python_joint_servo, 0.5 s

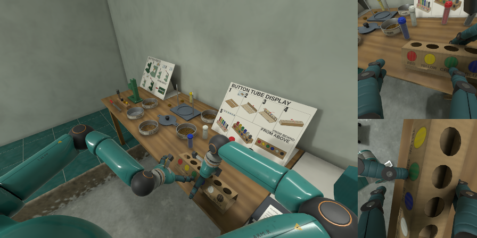R joints 91 97 -61 119 105 -71 71, 450 -280 30, 3 24 -97, 90 -44 -8, 126, tips 0 -75 146, 12 77 146, -12 74 146. L joints 125 19 -86 110 -142 91 3, 475 -172 67, 76 -25 -60, -42 -89 -16, 126, tips 0 75 145, 12 -74 147, -12 -74 147. Torso joints 348. Base. Camera 29 -306 646, 80 20 -57, 20 -98 -6
right.servo_j([1.586, 1.688, -1.069, 2.085, 1.839, -1.248, 1.245])
right.gripper.move(0.126)
right.move_thumb(0.000, -0.075, 0.146)
right.move_index(0.012, 0.077, 0.146)
right.move_middle(-0.012, 0.074, 0.146)
left.servo_j([2.174, 0.323, -1.503, 1.923, -2.478, 1.585, 0.060])
left.gripper.move(0.126)
left.move_thumb(0.000, 0.075, 0.145)
left.move_index(0.012, -0.074, 0.147)
left.move_middle(-0.012, -0.074, 0.147)
torso.move(0.348)
base.move(0.000, 0.000, 0.000)

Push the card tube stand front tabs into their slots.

right.servo_j([1.581, 1.692, -1.071, 2.109, 1.817, -1.236, 1.266])
right.move_index(0.012, 0.071, 0.147)
right.move_middle(-0.012, 0.073, 0.147)
left.servo_j([2.154, 0.303, -1.527, 1.888, -2.506, 1.565, 0.064])
